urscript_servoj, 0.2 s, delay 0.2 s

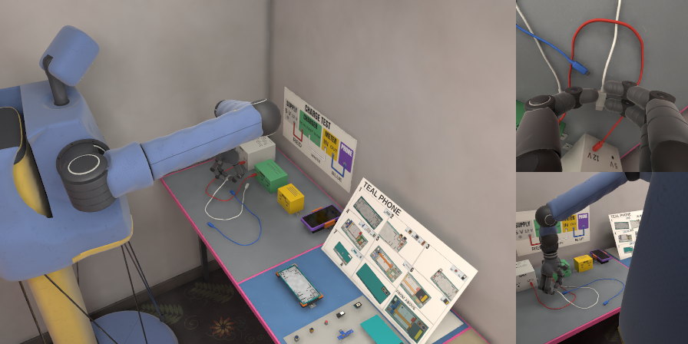R joints 95 -5 -116 92 -61 5 55, 639 241 43, -3 4 -100, -66 75 5, 7, tips 0 -17 159, 15 11 160, -15 15 160. Torso joints 737. Camera 69 -1415 1447, 31 72 -62, 92 -40 0
servoj([1.6532, -0.0786, -2.0287, 1.6016, -1.0633, 0.0934, 0.9593])
rq_move(243)
set_thumb([0.000, -0.017, 0.159])
set_index([0.015, 0.011, 0.160])
set_middle([-0.015, 0.015, 0.160])
set_torso([0.737])

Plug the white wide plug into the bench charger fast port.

servoj([1.6385, 0.0279, -2.0050, 1.5637, -1.1046, 0.0905, 1.2143])
rq_move(255)
set_thumb([0.000, -0.002, 0.150])
set_index([0.015, 0.000, 0.153])
set_middle([-0.015, 0.003, 0.154])
set_torso([0.738])
